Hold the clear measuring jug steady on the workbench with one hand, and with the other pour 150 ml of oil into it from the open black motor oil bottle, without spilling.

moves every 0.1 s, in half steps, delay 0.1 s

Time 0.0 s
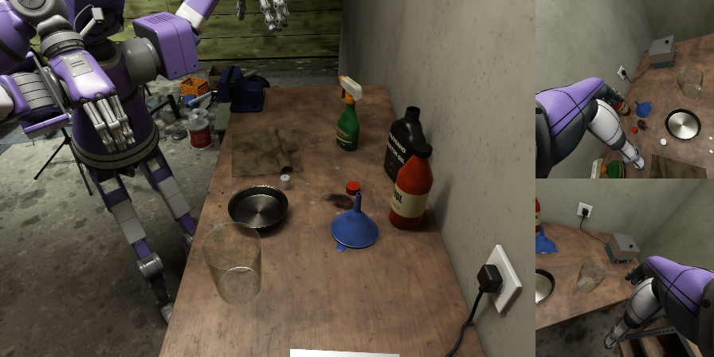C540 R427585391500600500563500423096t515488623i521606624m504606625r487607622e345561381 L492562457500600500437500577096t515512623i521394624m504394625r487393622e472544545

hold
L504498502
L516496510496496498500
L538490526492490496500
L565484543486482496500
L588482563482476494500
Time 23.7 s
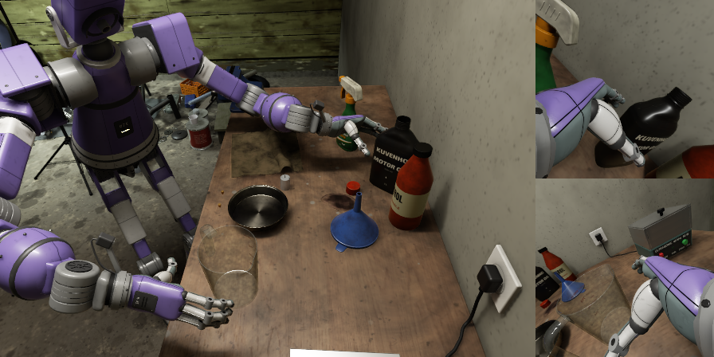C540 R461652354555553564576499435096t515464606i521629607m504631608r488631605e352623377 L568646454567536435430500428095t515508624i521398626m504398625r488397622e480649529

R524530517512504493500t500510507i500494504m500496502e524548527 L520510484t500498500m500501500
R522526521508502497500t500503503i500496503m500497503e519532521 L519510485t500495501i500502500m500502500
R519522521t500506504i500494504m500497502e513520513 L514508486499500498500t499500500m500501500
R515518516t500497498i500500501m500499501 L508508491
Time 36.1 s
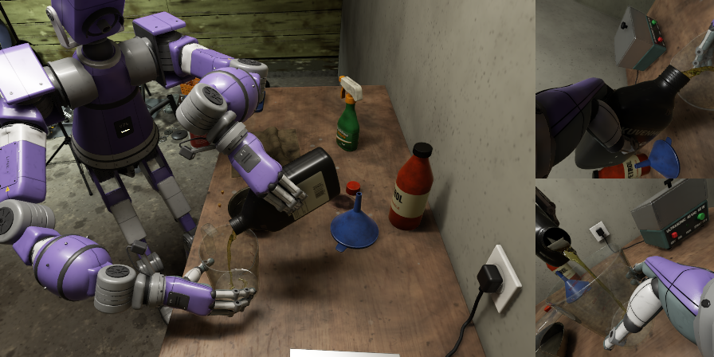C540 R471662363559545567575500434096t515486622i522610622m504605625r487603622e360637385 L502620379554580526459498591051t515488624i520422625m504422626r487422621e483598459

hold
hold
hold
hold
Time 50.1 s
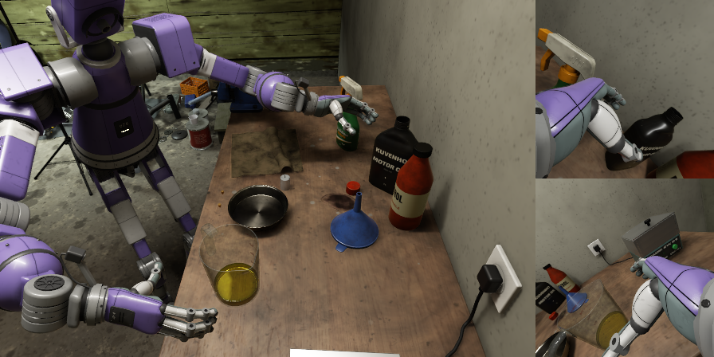C540 R455644346559545567575500434096t516468611i521625612m504625613r487626609e354628379 L558635462565538434429500430084t515502624i521403626m504403625r487403622e482638543

hold
hold
hold
hold
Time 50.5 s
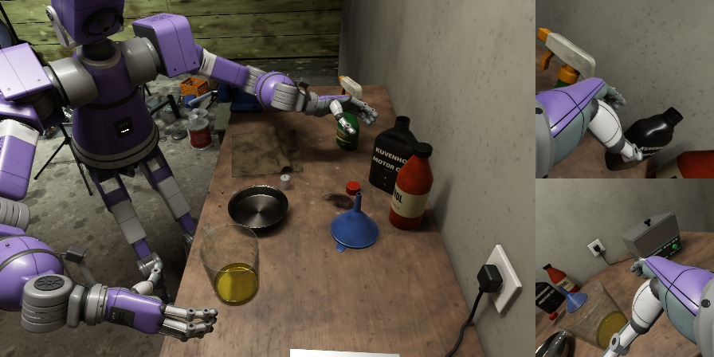C540 R455644346559545567575500434096t516468611i521625612m504625613r487626609e354628379 L558635462565538434429500430084t515502624i521403626m504403625r487403622e482638543

hold
hold
hold
hold
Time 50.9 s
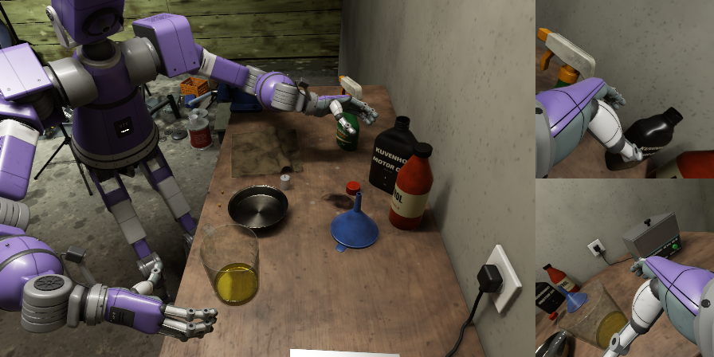C540 R455644346559545567575500434096t516468611i521625612m504625613r487626609e354628379 L558635462565538434429500430084t515502624i521403626m504403625r487403622e482638543

hold
hold
hold
hold
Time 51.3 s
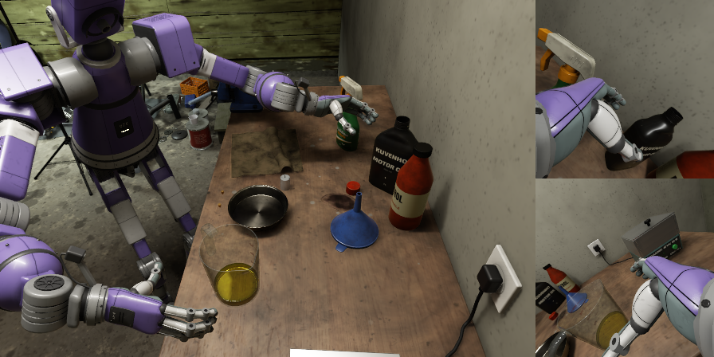C540 R455644346559545567575500434096t516468611i521625612m504625613r487626609e354628379 L558635462565538434429500430084t515502624i521403626m504403625r487403622e482638543

done
